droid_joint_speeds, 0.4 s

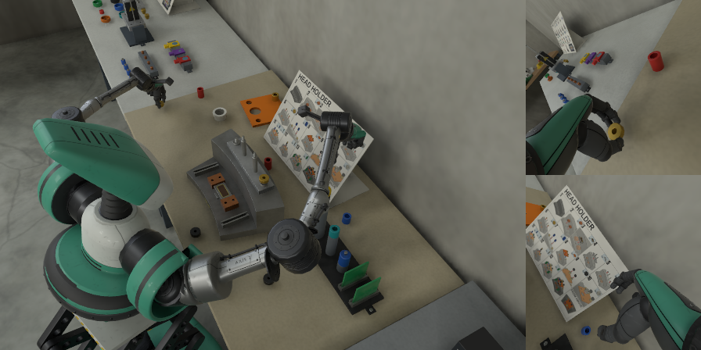R joints 140 43 -108 72 100 -68 20, 676 -249 284, 0 0 -100, 99 15 0, 68, tips 15 6 124, 24 91 125, 6 88 125, -10 40 67, -22 39 59. L joints 94 68 -80 61 64 -57 40, 631 604 34, 0 -1 -100, -77 -64 1, 23, tips 14 -27 124, 24 -64 125, 6 -66 125, -10 -43 56, -22 -42 51. Torso joints 143. Base. Camera -130 -701 1168, 49 46 -74, 68 -73 -1

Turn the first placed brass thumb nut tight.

[-0.02, 0.24, 0.06, 0.82, 0.11, 0.21, -0.10, 0.50, 0.001, 0.014, 0.000, -0.001, -0.023, 0.001, 0.000, -0.015, 0.001, 0.000, 0.000, 0.000, 0.000, 0.000, 0.000, 0.09, 0.12, 0.06, 0.55, -0.13, -0.30, 0.26, 0.92, 0.005, -0.022, -0.015, -0.003, 0.014, -0.005, 0.001, 0.010, -0.005, 0.000, 0.000, 0.000, 0.000, 0.000, 0.000, -0.001, 0.000, 0.000, 0.000]
